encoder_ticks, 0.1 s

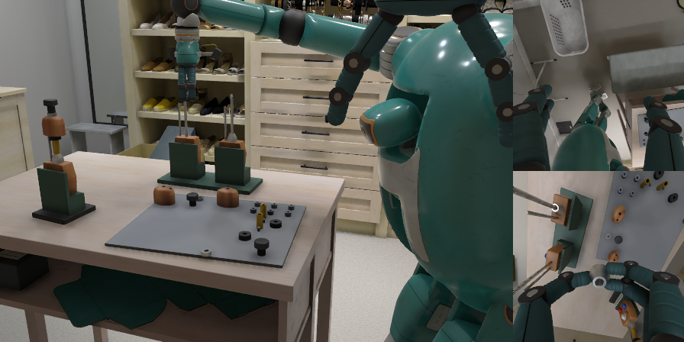R joints 90 74 -63 77 97 -101 -61, 526 -384 260, 0 1 -100, 9 100 1, 15, tips 0 -17 129, 12 16 131, -12 14 130. L joints 107 113 -67 111 -62 111 -7, 300 437 381, 0 0 -100, 82 -58 -1, 126, tips 0 75 145, 12 -74 147, -12 -74 147. Torso joints 474. Base. Camera 485 837 466, -10 -95 -31, -99 10 0
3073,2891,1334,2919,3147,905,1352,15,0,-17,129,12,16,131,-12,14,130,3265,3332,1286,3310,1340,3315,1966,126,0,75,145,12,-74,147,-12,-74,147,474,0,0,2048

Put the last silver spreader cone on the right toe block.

3085,2886,1336,2801,3119,885,1231,1,0,-8,124,12,5,126,-12,6,127,3266,3333,1288,3311,1341,3316,1967,126,0,75,145,12,-74,147,-12,-74,147,474,0,0,2048
